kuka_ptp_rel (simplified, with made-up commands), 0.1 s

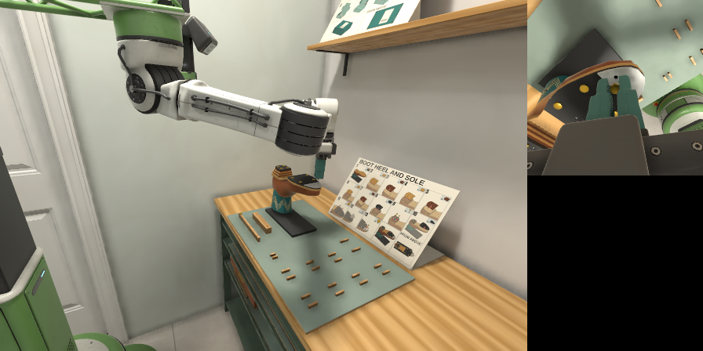R joints 54 79 -91 113 80 -93 89, 830 -45 1074, 0 0 -100, -50 -87 0, 11. Torso joints 556. Base. Camera 287 -680 1365, 42 84 -35, 90 -44 2

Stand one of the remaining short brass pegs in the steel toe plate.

PTP_REL {A1 -0.04, A2 -0.19, A3 -0.27, A4 -0.07, A5 -0.28, A6 0.05, A7 0.01}
GRIP(5.9)
